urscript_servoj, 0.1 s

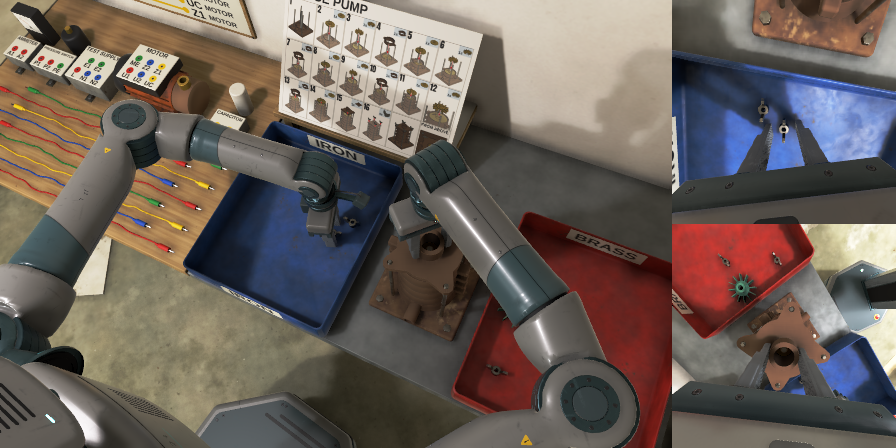R joints 99 33 -93 98 -82 91 11, 621 -153 1042, 0 0 -100, -81 58 0, 50. L joints 82 24 -99 95 81 -78 9, 607 83 841, 0 0 -100, -89 -45 0, 42. Torso joints 719. Base. Camera 272 -333 1980, 28 33 -90, 57 -81 -12
servoj([1.7317, 0.5740, -1.6177, 1.7147, -1.4370, 1.5882, 0.1918]) # right
rq_move(156) # right
servoj([1.4314, 0.4270, -1.7237, 1.6630, 1.4147, -1.3698, 0.1561]) # left
rq_move(172) # left
set_torso([0.719])
set_base([0.000, 0.000, 0.0000])

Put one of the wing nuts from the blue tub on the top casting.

servoj([1.7225, 0.5760, -1.6268, 1.7188, -1.4466, 1.5753, 0.1927]) # right
rq_move(176) # right
servoj([1.4299, 0.4304, -1.7226, 1.6663, 1.4136, -1.3663, 0.1559]) # left
set_base([0.000, 0.000, 0.0004])
